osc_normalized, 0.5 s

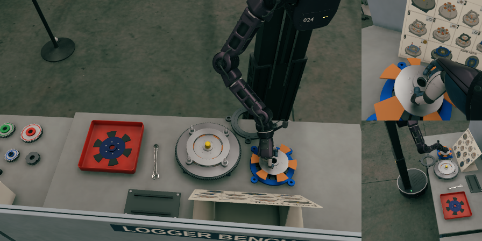R 446 -196 900, 22 38 -90, 87 -50 0, 23, tips 16 16 92, 13 65 92, 5 38 53, -9 36 47, -18 35 43. Base. Camera 1072 -592 2170, -58 3 -81, 16 98 -7

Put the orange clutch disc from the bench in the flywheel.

[-0.002, 0.000, 0.142, 0.000, 0.000, 0.000, 0.81, 0.000, 0.000, 0.000, 0.000, 0.000, 0.000, 0.000, 0.000, 0.000, 0.000, 0.000, 0.000, 0.000, 0.000, 0.000, 0.000, 0.000, 0.000]
